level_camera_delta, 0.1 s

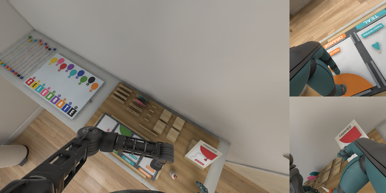R 242 729 -250, -73 13 67, 67 1 74, 96, tips 16 -12 123, 24 106 124, 6 106 126, -10 40 66. L 69 816 -86, 13 96 24, 41 -28 87, 14, tips 15 -27 124, 15 -67 125, 7 -44 74, -10 -40 65. Base. Head 3 69. Camera 874, 0 93 36, 100 0 0

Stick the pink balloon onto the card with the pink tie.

R500500500t500500500i500500500m500500500r500500500 L492494529498473500497t500498500i500502500m500500500r500500500 B500500500 E499500
